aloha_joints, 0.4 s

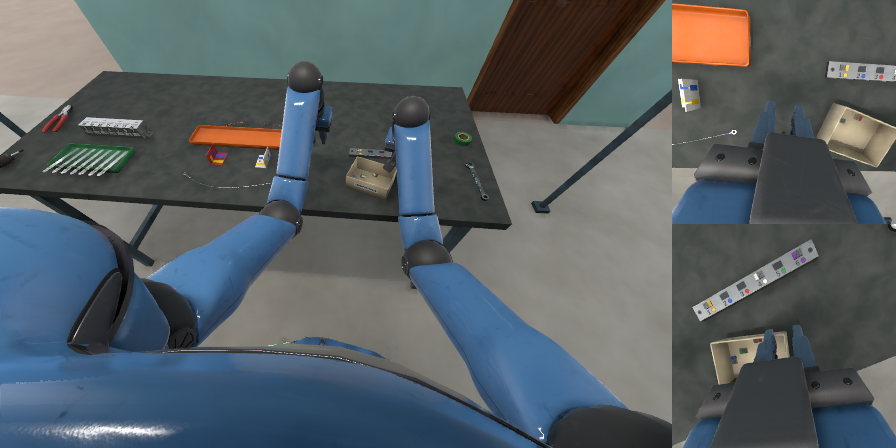R joints -20 46 82 -12 -104 22, 703 -36 101, 43 -6 -90, -13 -99 1, 26. L joints 0 47 87 -2 -113 1, 704 226 126, 35 3 -94, 4 -100 -2, 26. Torso joints 523. Camera 98 17 616, 53 13 -84, 24 -97 0
[0.008, 0.814, 1.510, -0.026, -1.967, 0.010, 0.28, -0.352, 0.796, 1.424, -0.213, -1.809, 0.384, 0.27, 0.523]

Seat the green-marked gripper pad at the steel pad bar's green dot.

[0.115, 0.796, 1.576, -0.005, -1.924, -0.002, 0.28, -0.487, 0.862, 1.237, -0.263, -1.714, 0.548, 0.27, 0.523]
